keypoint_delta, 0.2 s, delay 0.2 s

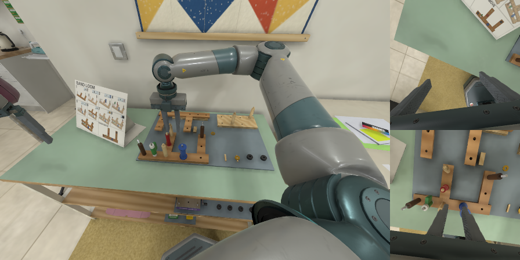R -98 399 431, -1 100 0, 100 1 -7, 36. L -568 333 271, 0 100 0, 88 0 47, 128. Base. Head -28 43. Camera 584, 0 69 73, 100 0 0

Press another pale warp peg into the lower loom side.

R599502564500499500500499500 L501500500499500501499499501 B500500500
